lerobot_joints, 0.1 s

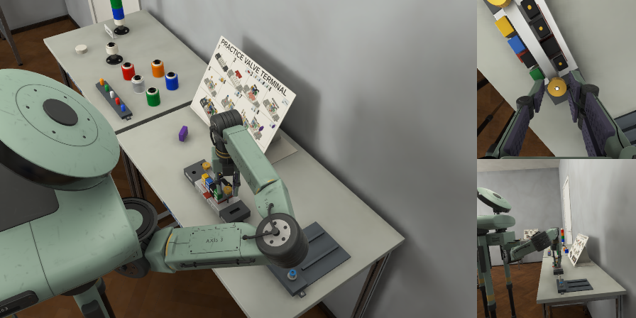R joints 44 108 -73 128 -66 91 20, 544 145 100, 0 0 -100, 92 -39 0, 33. Torso joints 585. Base. Camera 152 -645 1115, 33 62 -71, 88 -47 1
{"j1.pos": 44.1, "j2.pos": 107.8, "j3.pos": -73.4, "j4.pos": 128.2, "j5.pos": -65.9, "j6.pos": 91.5, "j7.pos": 19.8, "grip.pos": 28, "t1.pos": 584.9, "forward.pos": 0.0, "left.pos": 0.0, "turn_left.pos": 0.0}

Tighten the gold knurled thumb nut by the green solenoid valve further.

{"j1.pos": 44.2, "j2.pos": 107.7, "j3.pos": -73.3, "j4.pos": 128.3, "j5.pos": -65.9, "j6.pos": 91.4, "j7.pos": 19.6, "grip.pos": 30, "t1.pos": 584.9, "forward.pos": -0.1, "left.pos": 0.1, "turn_left.pos": 0.0}
